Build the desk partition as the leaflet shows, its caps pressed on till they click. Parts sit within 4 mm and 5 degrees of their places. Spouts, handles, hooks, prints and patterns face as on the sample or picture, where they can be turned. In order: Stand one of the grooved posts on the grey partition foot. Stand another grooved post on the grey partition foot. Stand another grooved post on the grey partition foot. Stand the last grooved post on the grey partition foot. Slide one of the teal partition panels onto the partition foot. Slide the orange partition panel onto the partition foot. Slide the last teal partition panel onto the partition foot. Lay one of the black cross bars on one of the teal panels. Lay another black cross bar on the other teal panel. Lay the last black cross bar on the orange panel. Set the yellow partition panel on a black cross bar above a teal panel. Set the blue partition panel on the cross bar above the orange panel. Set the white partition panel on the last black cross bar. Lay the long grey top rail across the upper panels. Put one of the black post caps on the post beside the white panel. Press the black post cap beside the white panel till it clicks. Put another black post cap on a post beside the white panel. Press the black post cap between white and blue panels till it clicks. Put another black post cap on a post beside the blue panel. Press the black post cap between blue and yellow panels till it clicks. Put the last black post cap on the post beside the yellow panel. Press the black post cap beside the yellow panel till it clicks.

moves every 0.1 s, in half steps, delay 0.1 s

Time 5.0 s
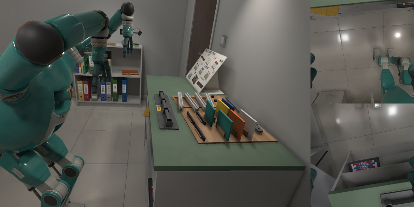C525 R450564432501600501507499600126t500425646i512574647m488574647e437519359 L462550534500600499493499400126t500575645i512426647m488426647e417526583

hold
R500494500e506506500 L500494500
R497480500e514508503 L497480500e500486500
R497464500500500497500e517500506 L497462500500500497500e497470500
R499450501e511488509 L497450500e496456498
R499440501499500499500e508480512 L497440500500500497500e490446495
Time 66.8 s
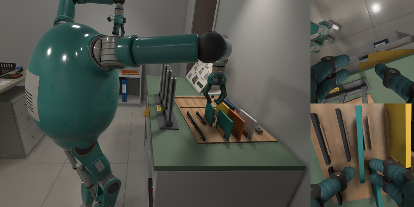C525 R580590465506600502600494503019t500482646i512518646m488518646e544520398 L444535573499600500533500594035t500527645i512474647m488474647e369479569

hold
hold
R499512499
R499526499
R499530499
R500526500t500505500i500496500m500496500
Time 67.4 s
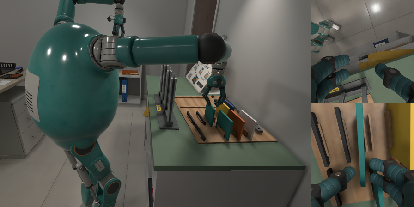C525 R579593465506600502600494503019t500482646i512518646m488518646e544521398 L444535573499600500533500594035t500527645i512474647m488474647e369479569

R501516501i500495500m500495500
R500508500t500506500
Rt500506500i500495500m500495500
Rt500505500i500495500m500495500
Ri500495500m500495500
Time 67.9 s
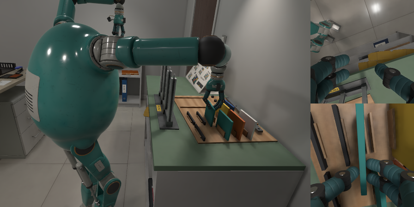C525 R579597465506600502600494503008t500488646i512513647m488513647e544522398 L444535573499600500533500594035t500527645i512474647m488474647e369479569

Rt500507497i500495498m500496498
Rt500519489i500487493m500487493
Rt500530481i500478488m500478488
R500496500t500531479i500476487m500476487
R500480500t500530480
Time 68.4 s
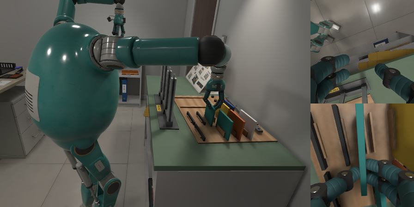C525 R579597465506600502600494503003t500491645i512511646m488511646e544522398 L444535573499600500533500594035t500527645i512474647m488474647e369479569

R500458500t500529481
R500430500
R501406501
R498392504e493460501
R493394510
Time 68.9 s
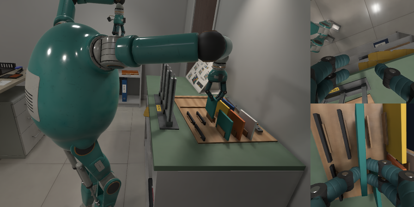C525 R580583465506600502600494503002t500491644i512511646m488511646e543518397 L444535573499600500533500594035t500527645i512474647m488474647e369479569

R477408535
R459430562
R447446582499498499500
R444456587
R443458588500498500500
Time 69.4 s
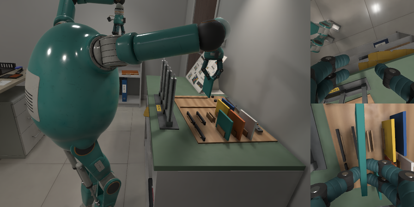C525 R572561477506600502600494503002t500491644i512511646m488511646e544511405 L444535573499600500533500594035t500527645i512474647m488474647e369479569

R442458587e503480577
R442458587501498501500e498476581
R442456587
R442460587500498500500
R443456588
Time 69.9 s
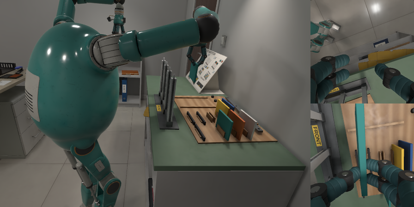C525 R555549500506600502600494505002t500491644i512511646m488511646e544506426 L444536573499600500533501594035t500527645i512474647m488474647e369479569

R442456587500498500500
R442458587
R442458587500498500500e460472589
R443458586500498500500e451470589
R442456587
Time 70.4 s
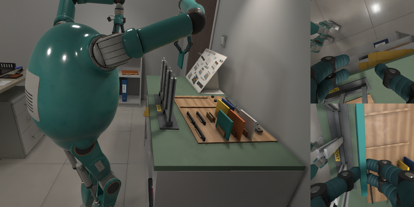C525 R539538524506600501600494506002t500491644i512511646m488511646e537500451 L444535573499600500533500594035t500527645i512474647m488474647e369479569

R442458587503498500500
R446462583
R453470570501498499500t500528482i500475487m500475487
R467488550
R482504528
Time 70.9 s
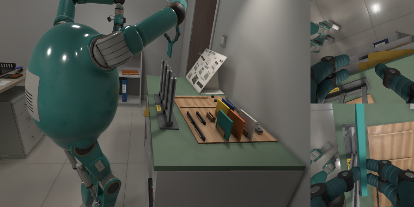C525 R524527545506600502600494508002t500491644i512511646m488511646e519495474 L444535573499600500533500594035t500527645i512474647m488474647e369479569

R494508511
hold
hold
hold
R500494497500500497500
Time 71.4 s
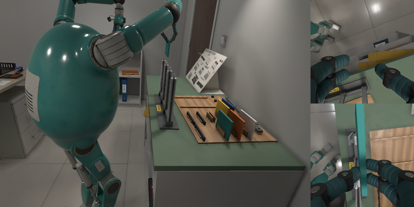C525 R522528549506600502599494508002t500491644i512511646m488510646e516496477 L444535573499600500533500594035t500527645i512474647m488474647e369479569

R499492493502500493500
R499502493
R500514497
R500514500
hold
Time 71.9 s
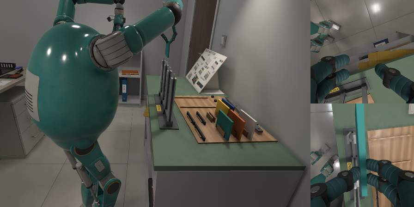C525 R522529548509600503599491508002t500491644i512511646m488510646e518495476 L444535573499600500533500594035t500527645i512474647m488474647e369479569

hold
hold
R498500486
R494502467e528492466
R492502447e539486448
R488502440e536478436
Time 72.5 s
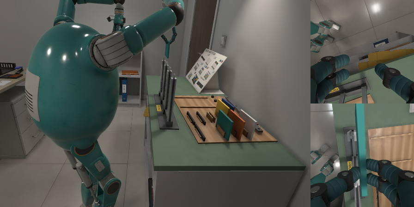C525 R521529545509600503599490508002t500491644i512511646m488510646e521495472 L444535573499600500533501594035t500527645i512474647m488474647e369479569

R489502444e530482445
R492502459e521492461
R494500476
R496502487
R497512494
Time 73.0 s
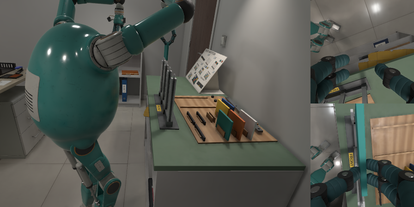C525 R519530533509599503599490508002t500491644i512511646m488510646e528492460 L444535573499600500533500594035t500527645i512474647m488474647e369479569

R499520499
R500524500
R503524500
R500524500
R500522500
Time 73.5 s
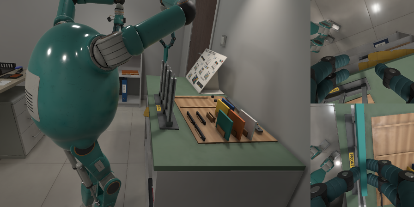C525 R519535532509600503599491508002t500491644i512511646m488510646e530494459 L444535573499600500533500594035t500527645i512474647m488474647e369479569

R500514500
Rt500528483i500475486
hold
hold
R500516500
R500534500
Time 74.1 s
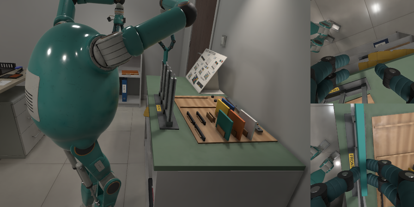C525 R519538532509600503599491508002t500491645i512510646m488510646e531495459 L444535573499600500533500594035t500527645i512474647m488474647e369479569

R501552499
R501562499
R500566500e511526498
R499566501e510524499
R497568500
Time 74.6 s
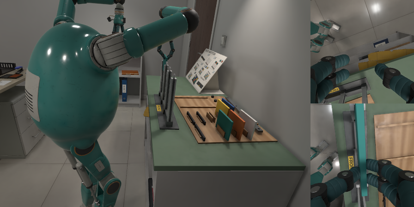C525 R519552532509600503599491508002t500491645i512510646m488510646e534502458 L444535573499600500533500594035t500527645i512474647m488474647e369479569

R500570500
R500566500
R500566500
R499566499
R499566499
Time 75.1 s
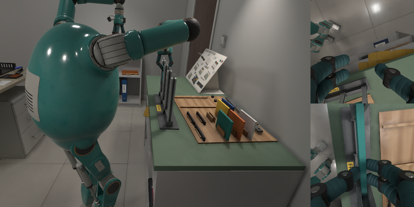C525 R519570532509600503599491508002t500491645i512510646m488510646e537510459 L444535573499600500533500594035t500527645i512474647m488474647e369479569

R500566500e504528504
R500562500e503526506
R500550500e503524503
R500536500e501518501
R500524500
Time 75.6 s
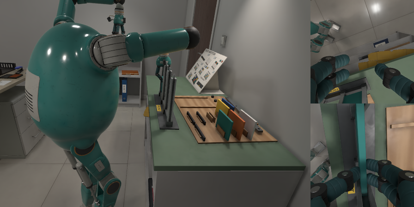C525 R519587532509600503599491508002t500491645i512510646m488510646e538518460 L444535573499600500533500594035t500527645i512474647m488474647e369479569

R500520500
hold
hold
hold
hold
Rt500521488i500480490m500481490
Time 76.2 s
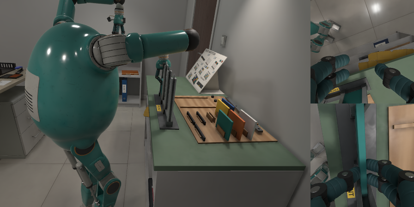C525 R519590532509600503599491508002t500491644i512510646m488510646e538520460 L444536573499600500533501594035t500527645i512474647m488474647e369479569

Rt500508497i500493497m500493497
Rt500499500i500501500m500501500
R501502499t500498500i500502500m500502500
R501486499t500497500i500503500m500503500
R500460500t500496500i500503500m500503500
R500428500t500494500i500505500m500505500
R500406500i500503500m500503500
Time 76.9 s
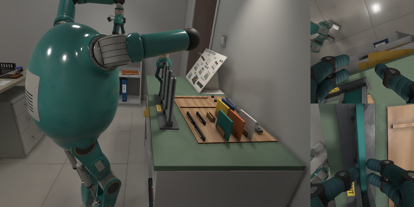C525 R519587532509600503599491508010t500487645i512514646m488514646e538518460 L444535573499600500533500594035t500527645i512474647m488474647e369479569

R500392500
R500392500t500498500e487442495
R503390497
R510396490
R534424466499496501500
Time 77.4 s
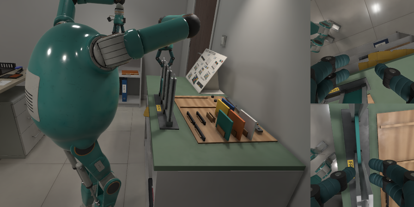C525 R519559532509600503599491508018t500482645i512517646m488517646e535505458 L444536573499600500533501594035t500527645i512474647m488474647e369480569

R560458439499494501500
R574492421497494500500
R575510419497496500500e527506418
R574522421e523510416
R572530422499498501500e520516416
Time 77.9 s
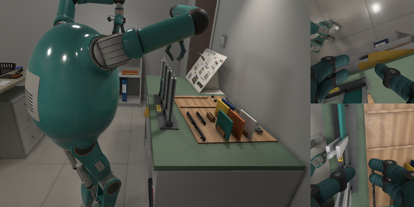C525 R534549516509600503599491512018t500482645i512517646m488517646e541502441 L444535573499600500533500594035t500527645i512474647m488474647e369479569

R571538423499496501500
R571540423497498503500
R571538423
R568540423499498501500
R567542422
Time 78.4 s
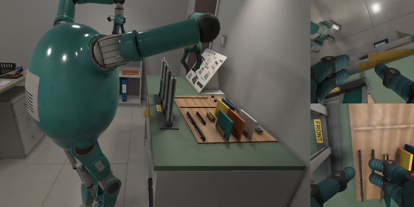C525 R554559495507600501599493514018t500482645i512517646m488517646e545507420 L444535573499600500533500594035t500527645i512474647m488474647e369479569

R569542422
R569542422500500500500e492510442
R568542423e491508449
R567540422e489510450
R567540422500500500500
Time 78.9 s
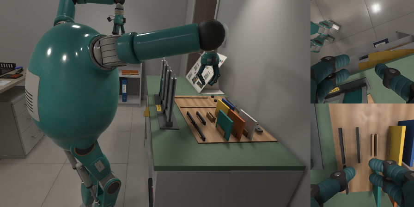C525 R572570474506600501599494515018t500482645i512517646m488517646e543512403 L444535573499600500533500594035t500527645i512474647m488474647e369479569

R568540420
R568538420501500501500
R568536418
R567534419
R565534423501502499500
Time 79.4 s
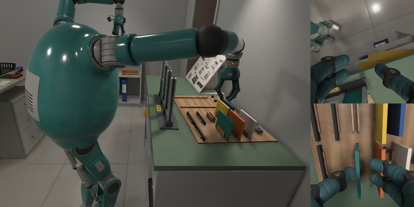C525 R591581453505600502599495515018t500482645i512517646m488517646e541515393 L444535573499600500533500594035t500527645i512474647m488474647e369479569

R558534433
R539534453
R519532477
R507518493
R500506500
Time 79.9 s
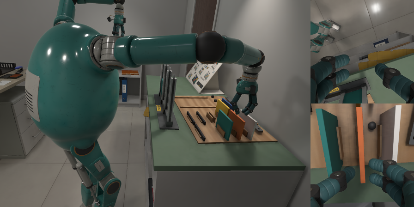C525 R604590438505600503599494514018t500482645i512517646m488517646e541519391 L444535573499600500533500594035t500527645i512474647m488474647e369479569

hold
hold
R499514499e499494501
R499526499e500498503
R497530500e501508501
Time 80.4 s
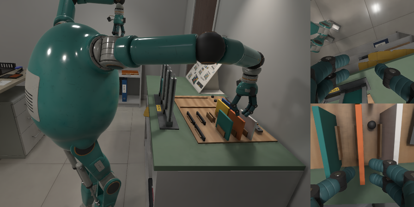C525 R604592438506600502599494514018t500482645i512517646m488517646e541519392 L444535573499600500533500594035t500527645i512474647m488474647e369479569

R497528500t500503500i500497500m500497500
R500518500t500504500i500496500m500496500
Ri500496500
R500502500t500504500i500496500m500496500
Rt500504500i500496500m500496500
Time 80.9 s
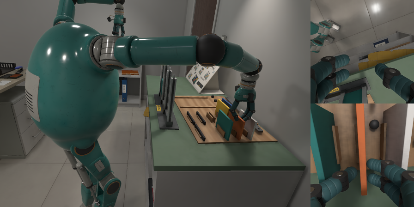C525 R603597438506600502599494514012t500485645i512514646m488514646e542521392 L444535573499600500533500594035t500527645i512474647m488474647e369479569

Rt500504500i500496500m500496500
Rt500504500i500496500m500496500
Rt500505498i500496499m500497499
Rt500517491i500487494m500487494
R500498500t500527483i500478488m500479488
R500482500t500529481i500476487m500476487
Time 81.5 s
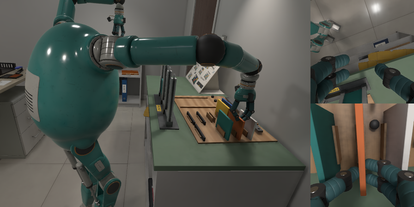C525 R603597438506600502599494514003t500489645i512510646m488510646e542521392 L444535573499600500533500594035t500527645i512474647m488474647e369479569

R500458500t500529482i500476487
R500430500
R500410500
R500398503
R495396507
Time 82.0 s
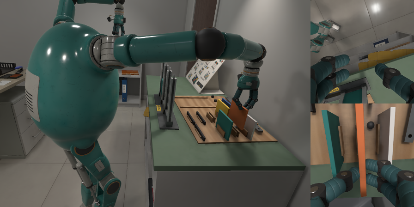C525 R603581438506600502599494514002t500490644i512510646m488509646e541517391 L444535573499600500533500594035t500527645i512474647m488474647e369479569

R474410527
R450428549500502500500
R435446566e496476504
R431458570e500478511
R428462572499502501500
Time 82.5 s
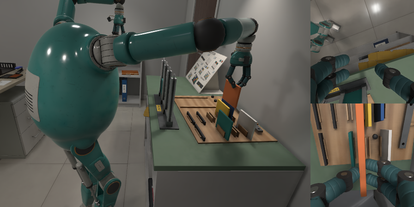C525 R592561449507600502599493513002t500490644i512510646m488509646e539510391 L444535573499600500533501594035t500527645i512474647m488474647e369479569

R426462574
R428462572
R426462574501502501500
R426462574
R428462572e507480546
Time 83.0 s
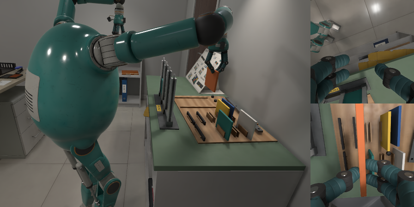C525 R572550468506600502599494511002t500490644i512510646m488509646e541507398 L444535573499600500533500594035t500527645i512474647m488474647e369479569

R428462572
R428460572500502500500
R428464572
R428462572500502500500
R428462572e495472571
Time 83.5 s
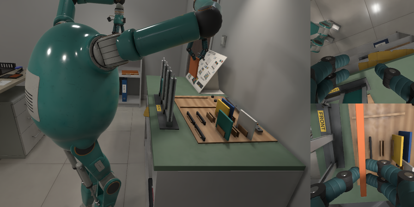C525 R552540488506600502599494510002t500490644i512510646m488509646e542502412 L444535573499600500533501594035t500527645i512474647m488474647e369479569

R428460572501502501500
R428460572
R429464571
R435468566500502500500
R443472559
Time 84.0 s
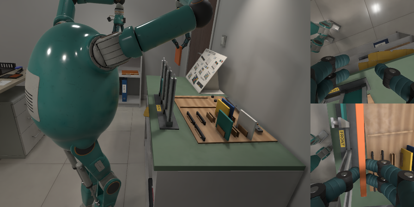C525 R532530507506600502599494509002t500490644i512510646m488509646e539495433 L444535573499600500533500594035t500527645i512474647m488474647e369479569

R460490540
R477506522
R491510508
hold
hold
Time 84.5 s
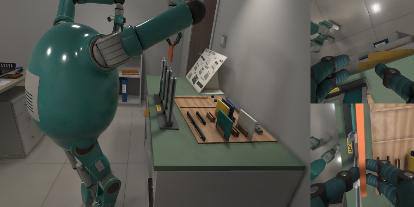C525 R525529514506600502599494508002t500490644i512510646m488509646e536493443 L444535573499600500533500594035t500527645i512474647m488474647e369479569

hold
R498502486e502494482
R494504467
R491502449503500500500
R487502439504500499500
R489504444
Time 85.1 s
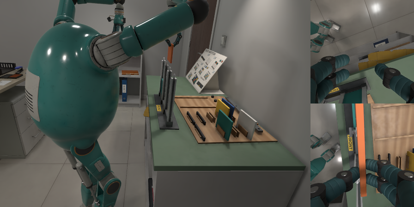C525 R523529508506600503599494508002t500490644i512510646m488509646e537492437 L444535573499600500533500594035t500527645i512474647m488474647e369479569

R492504459t500528483i500475486
R494504476
R496504487500500500500
R499510496
R500518497
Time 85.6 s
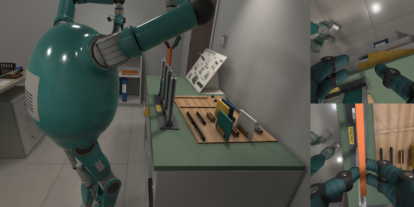C525 R521530498507600504599493508002t500490644i512510646m488509646e539493427 L444535573499600500533501594035t500527645i512474647m488474647e369479569

R501524499
R500526500
R500524500
R500522500
hold
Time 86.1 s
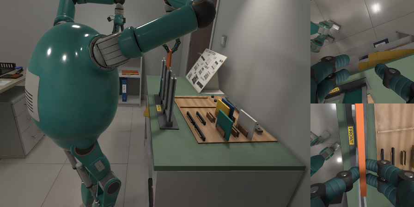C525 R522536498507600504599493508002t500490644i512510646m488509646e540495426 L444535573499600500533500594035t500527645i512474647m488474647e369479569

R500504500
hold
hold
R500516500
R500534500
R500552500
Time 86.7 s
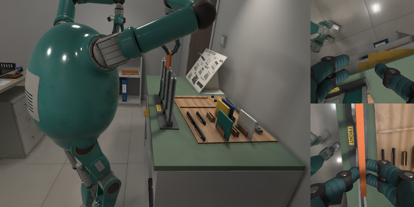C525 R522539498507600504599493508002t500490644i512510646m488509646e541496426 L444535573499600500533500594035t500527645i512474647m488474647e369479569

R500560500
R500566500e507518496
R500568500e507520496
R499566499
R499568499
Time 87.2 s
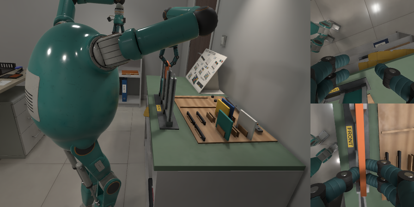C525 R522555498507600504599493508002t500490644i512510646m488509646e543502425 L444535573499600500533500594035t500527645i512474647m488474647e369479569

R500568500
R500566500
R500566500
R499566499
R500564500
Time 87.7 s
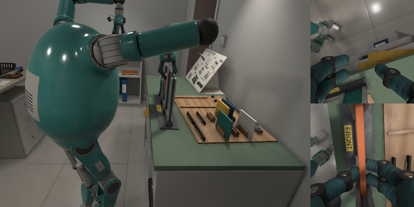C525 R522574498507600504599493508002t500490644i512510646m488509646e545510426 L444535573499600500533500594035t500527645i512474647m488474647e369479569

R501562499
R499550499
R499536499e503510506
R500526500
R500518500
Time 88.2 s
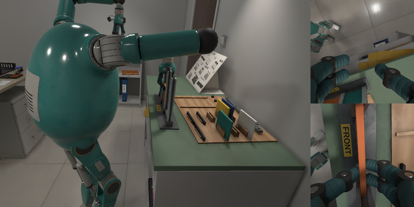C525 R521589498507600504599493508002t500490644i512510646m488509646e547517428 L444535573499600500533500594035t500527645i512474647m488474647e369479569

R500508500
hold
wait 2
Rt500521488i500480490m500482491
R501504499t500507497i500493498m500494498
Rt500499500i500501500m500501500
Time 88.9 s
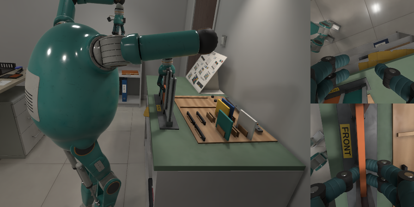C525 R521590498507600504599493508003t500490644i512510646m488510646e547518428 L444536573499600500533501594035t500527645i512474647m488474647e369480569

R501502499t500498500i500502500m500502500
R500488500t500497500i500503500m500503500
R500464500t500496500i500504500m500504500
R500434500
R500414500i500503500m500503500
R500402500t500498500i500502500m500502500
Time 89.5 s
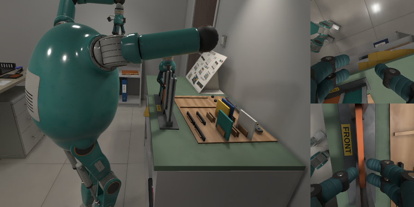C525 R522583498507600504599493508012t500485644i512514646m488514646e547514427 L444535573499600500533500594035t500527645i512474647m488474647e369480569

R500396500t500498501i500502500m500502501
R503392500t500498501e485450492
R509396497t500498501e483452491
R535420481
R562450464499500501500
